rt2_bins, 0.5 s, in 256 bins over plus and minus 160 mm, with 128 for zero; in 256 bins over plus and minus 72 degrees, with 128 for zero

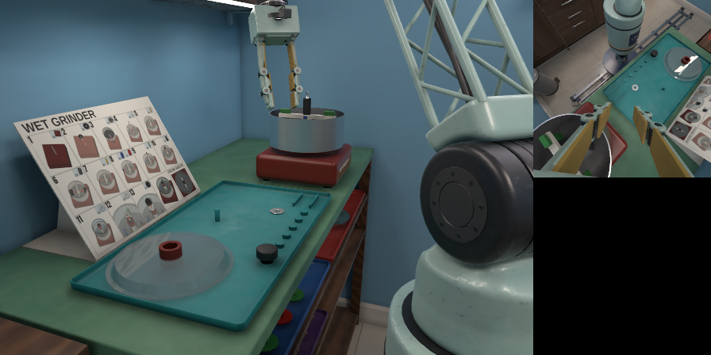R 496 -525 261, -23 28 -93, 79 62 -1, 56. Base. Camera 118 536 408, 35 -88 -31, -93 -37 0

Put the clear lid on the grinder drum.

0 136 216 100 127 128 128 175 128 128 128
